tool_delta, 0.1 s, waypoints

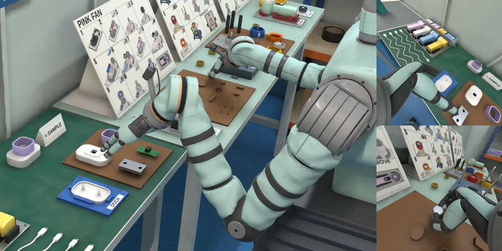R 159 875 1859, -52 85 11, 21 0 98, 9, tips 14 24 91, 15 53 92, 5 38 53. L -74 722 1180, -26 66 71, 65 -43 63, 81, tips 13 10 103, 18 -89 104, 3 -90 105. Base. Camera 897, 5 50 87, 100 -10 0

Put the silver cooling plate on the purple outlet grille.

R532455470500500500491t500506497i501492496m500500500 L500499499500500500500 B500501500
